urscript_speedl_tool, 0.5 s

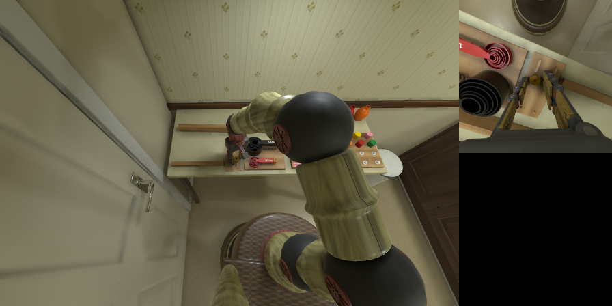R 34 833 405, 1 100 -1, -90 0 -43, 36. Camera 864, 0 89 46, 100 0 0

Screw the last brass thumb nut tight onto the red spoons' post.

speedl(in_tool([0.000, -0.001, 0.000, 0.00, 0.00, 0.00]), a=5)
rq_move(225)
